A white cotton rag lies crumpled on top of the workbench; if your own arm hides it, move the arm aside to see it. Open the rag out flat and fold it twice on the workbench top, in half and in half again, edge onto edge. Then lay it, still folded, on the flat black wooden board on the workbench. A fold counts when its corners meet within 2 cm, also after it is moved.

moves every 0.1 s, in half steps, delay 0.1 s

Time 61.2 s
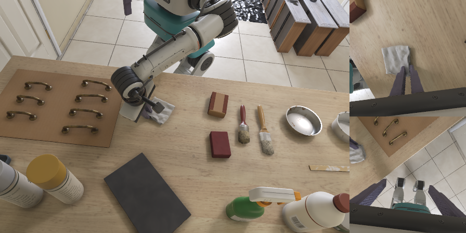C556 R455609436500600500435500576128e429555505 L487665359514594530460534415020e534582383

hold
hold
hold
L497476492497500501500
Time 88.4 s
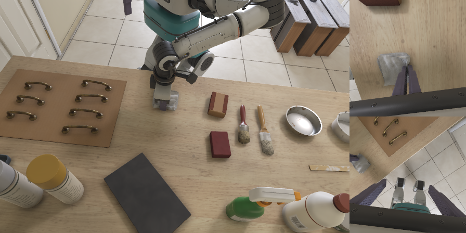C556 R455609436500600500435500576128e429555505 L500668369501600509492509401006e566577389

L502484496496498500500
L501458494490498502500
L500436491487500502500
L500424487490500502500
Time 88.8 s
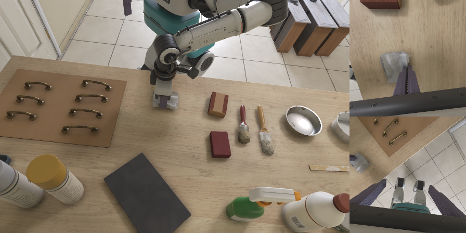C556 R455609436500600500435500576128e429555505 L500662368500600504493504400003e568575390

L499416475494500499500
L499416463494500499497
L496438451477500501500
L496468442456500502500
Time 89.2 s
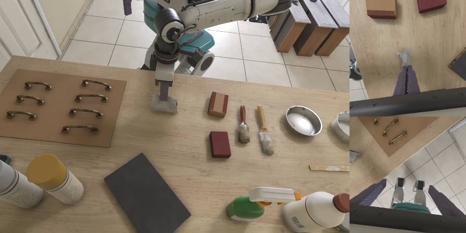C556 R455609436500600500435500576128e429555505 L500644361499600496493496400003e569570394

L498496447443500502504
L498512465438500502500
L499528506444500503500
L501538546455500504500
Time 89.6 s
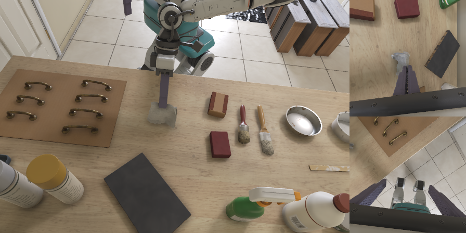C556 R455609436500600500435500576128e429555505 L500644353498589455493455411003e572566398

L503544560474502502500
L503546560489502499500
L503548556499500497500
L503548556505498498500
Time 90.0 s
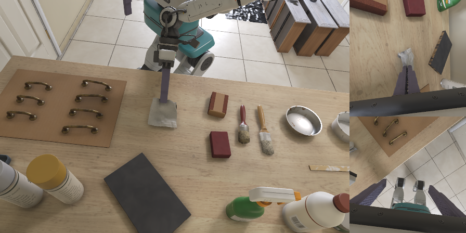C556 R455609436500600500435500576128e429555505 L500654365496580440493440420003e569563399

L502542553512500495500
L503536547515500492500
L502530544515500492500e480508487
L503524538514500494519e489520483
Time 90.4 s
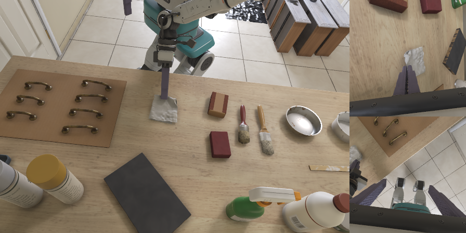C556 R455609436500600500435500576128e429555505 L501662376500585447491447416003e561562397

L502514522509500496500e498516486
L501504507
hold
hold
